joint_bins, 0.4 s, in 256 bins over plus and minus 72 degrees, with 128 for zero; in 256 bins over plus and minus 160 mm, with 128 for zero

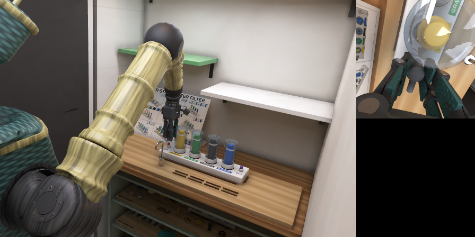R joints 135 2 17 80 -17 -56 115, 868 -97 947, 1 0 -100, -100 8 -1, 24. Torso joints 522. Base. Camera -315 -625 1479, 87 36 -33, 41 -91 9

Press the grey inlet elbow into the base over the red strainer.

127 128 127 129 128 130 129 33 128 128 128 128
